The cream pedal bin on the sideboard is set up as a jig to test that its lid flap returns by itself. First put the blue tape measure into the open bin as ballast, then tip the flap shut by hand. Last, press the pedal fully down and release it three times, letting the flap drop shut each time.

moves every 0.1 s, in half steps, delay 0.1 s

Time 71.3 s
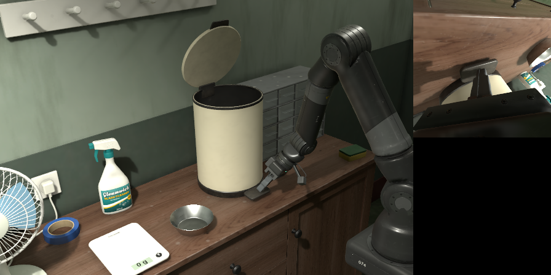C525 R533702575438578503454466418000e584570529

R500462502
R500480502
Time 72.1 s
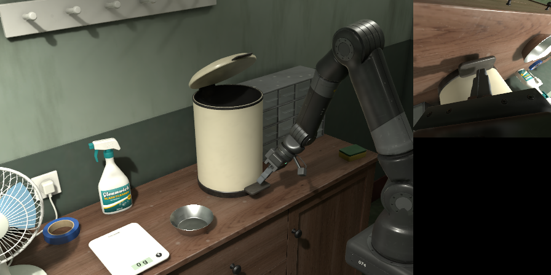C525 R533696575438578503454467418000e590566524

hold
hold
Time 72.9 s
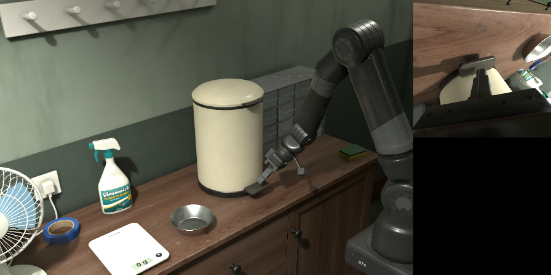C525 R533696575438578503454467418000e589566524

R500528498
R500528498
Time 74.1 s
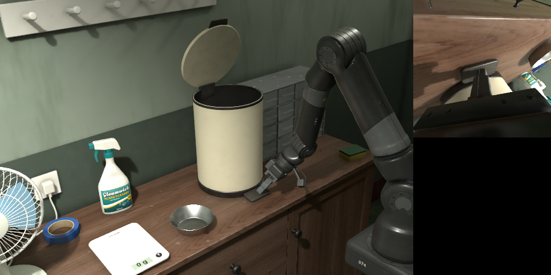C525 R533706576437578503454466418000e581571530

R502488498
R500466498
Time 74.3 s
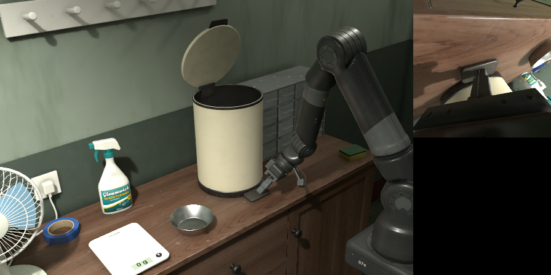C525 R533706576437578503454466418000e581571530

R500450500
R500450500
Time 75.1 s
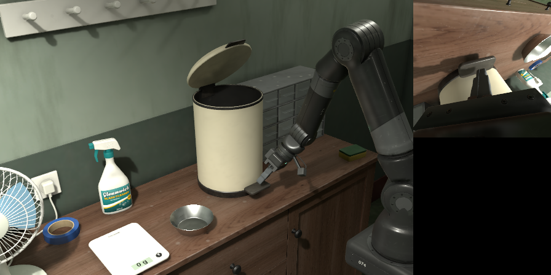C525 R533696575438578503454467418000e589566524

hold
hold
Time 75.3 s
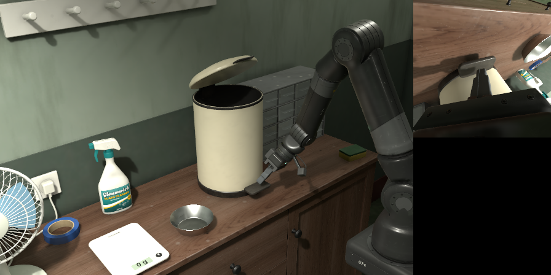C525 R533696575438578503454467418000e589566524

hold
hold
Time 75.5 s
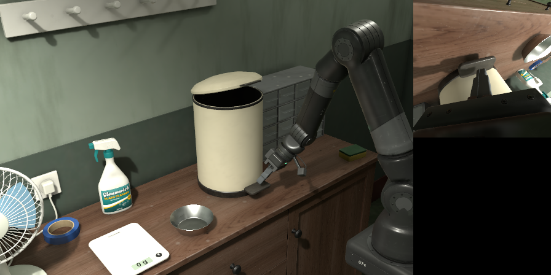C525 R533696575438578503454467418000e589566524

hold
hold
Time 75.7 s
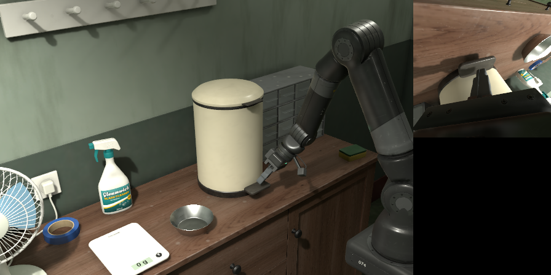C525 R533696575438578503454467418000e589566524

R500498500
hold
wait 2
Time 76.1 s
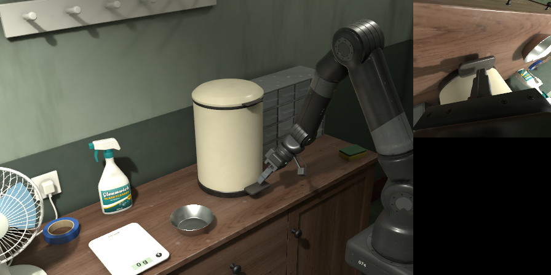C525 R533696575438578503454467418000e590566524

R500512500
R500522500
R500530500
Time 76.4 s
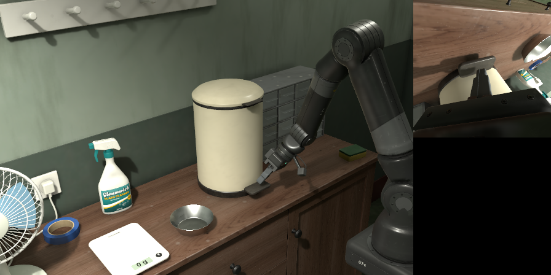C525 R533697575438578503454467418000e588567525

R502528500
R502530500e483514521
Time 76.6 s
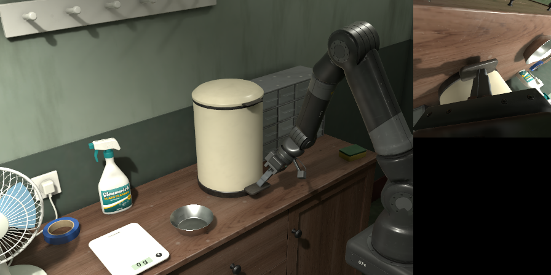C525 R533699575437578503454466418000e587568526

R500536500e481516525
R500536500e477518523
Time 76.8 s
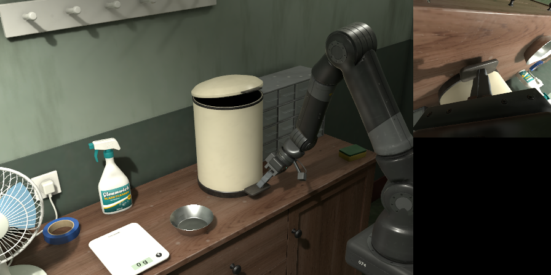C525 R533700575437578503455466418000e586568527

R500534500
R500532498
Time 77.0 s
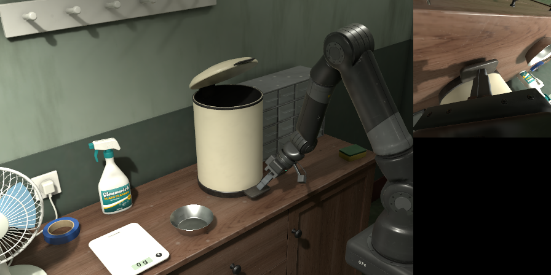C525 R533703575437577503455466418000e584570529

R502528498
R502522498
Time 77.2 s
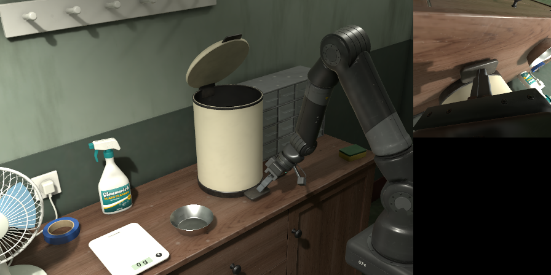C525 R533705576437578503454466418000e582571530

hold
hold
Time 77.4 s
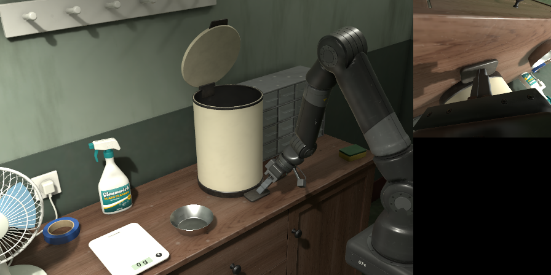C525 R533706576437577503455466418000e582571531

hold
R502496498
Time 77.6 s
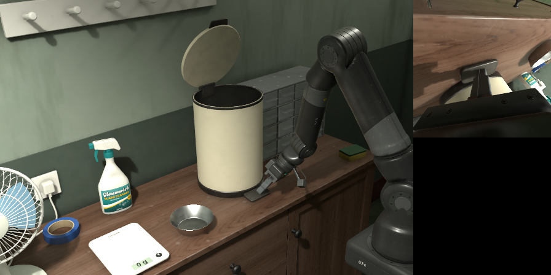C525 R533706576437577503455466418000e582571531

R502476498
R502450498
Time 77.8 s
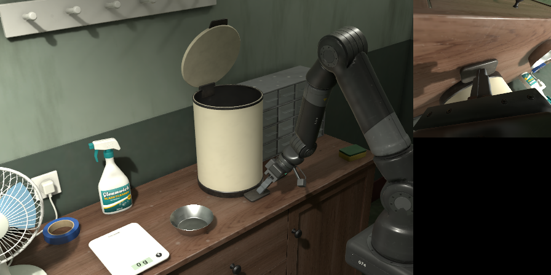C525 R533705575437578503454466418000e582571530

R504432500500500500540
R522426497500500500540
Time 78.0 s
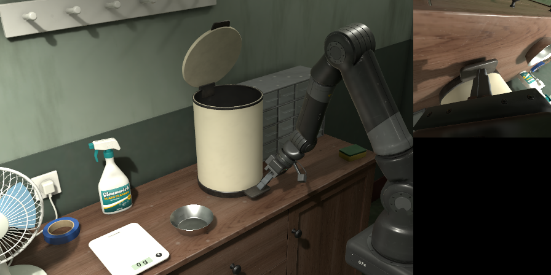C525 R533700575438578503454466418000e586568528

R546428493500500500540
R579432488500500500540
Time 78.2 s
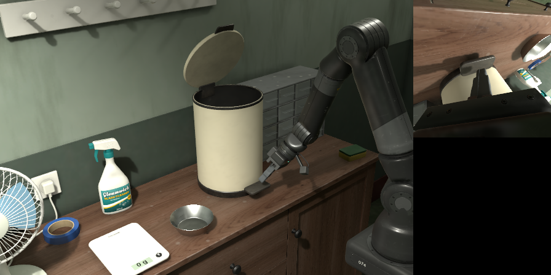C525 R536692575438578503454467418000e592565523

R603440484498500500540
R613446482498500500540
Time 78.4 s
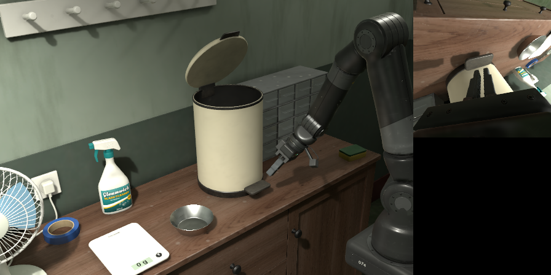C525 R544686574438578503454467418014e601561518

R605452482500500500540
R579464488500500500540
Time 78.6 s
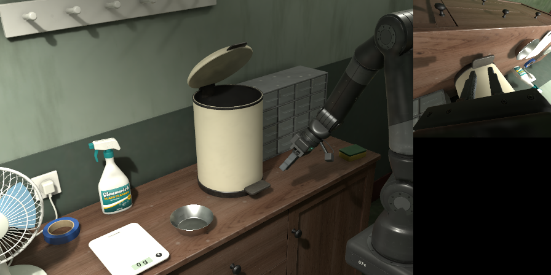C525 R558679571437578503454466418036e617557509

R550476493500500498540
R524490497498500498540
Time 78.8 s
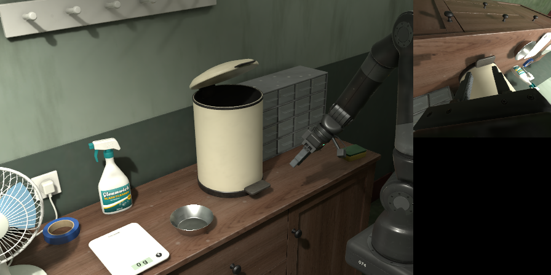C525 R563677571437578503454466418050e620557506

R510496497500500500540
R500500500500498500540
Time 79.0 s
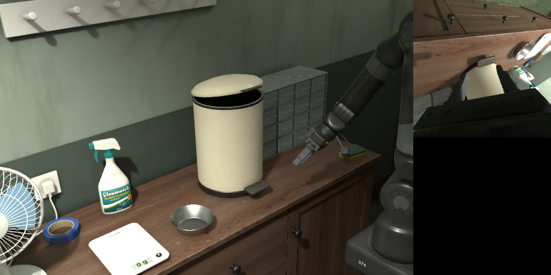C525 R565676570438578503454466418072e623557505

R500500500500498500538
hold
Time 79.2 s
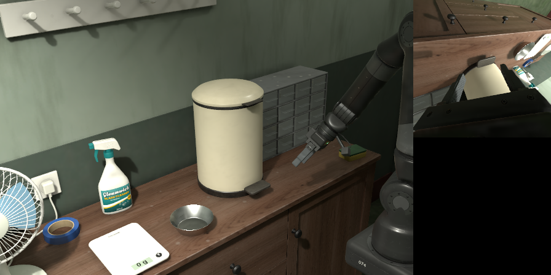C525 R565676570438578503454466418090e623557505

hold
hold
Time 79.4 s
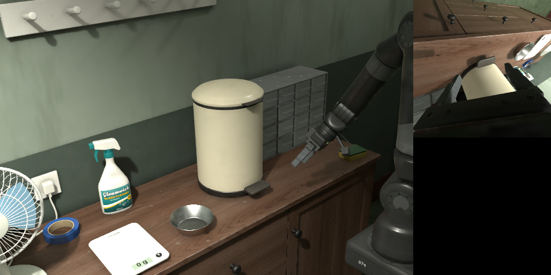C525 R565676570438578502454466418108e623557505

hold
hold
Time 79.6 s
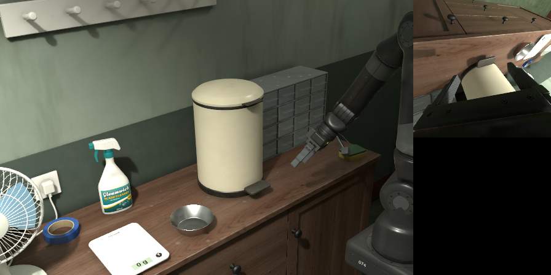C525 R565676570438578502454466418110e623557505

hold
hold
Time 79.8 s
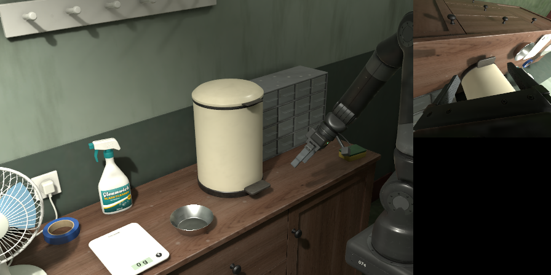C525 R565676570438578502454466418110e623557505

hold
hold
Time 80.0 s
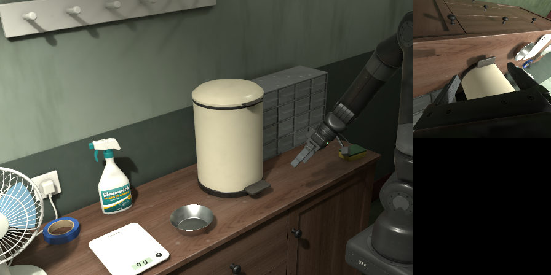C525 R565676570438578502454466418110e623557505

hold
hold
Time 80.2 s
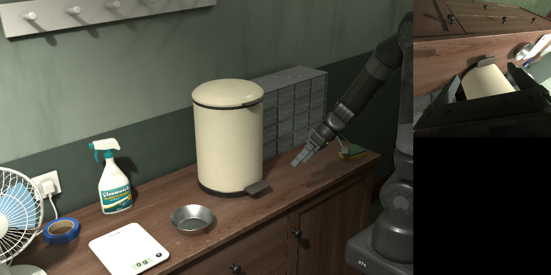C525 R565676570438578502454466418110e623557505

done
